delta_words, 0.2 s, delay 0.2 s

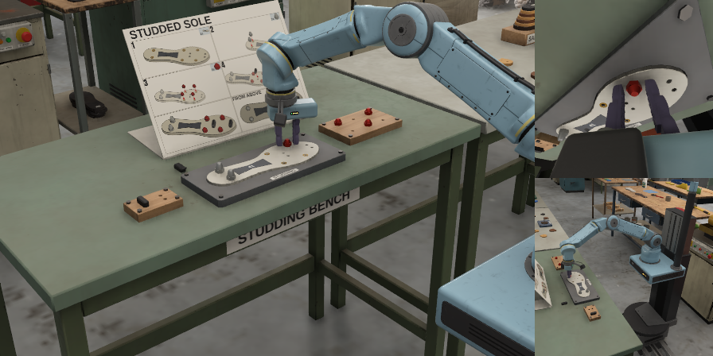R 13 689 1546, 0 100 0, 98 0 19, 26. Base. Camera 1608, -1 45 89, 100 3 0

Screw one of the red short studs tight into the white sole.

R right 6 near 8 ccw 51 B500500500
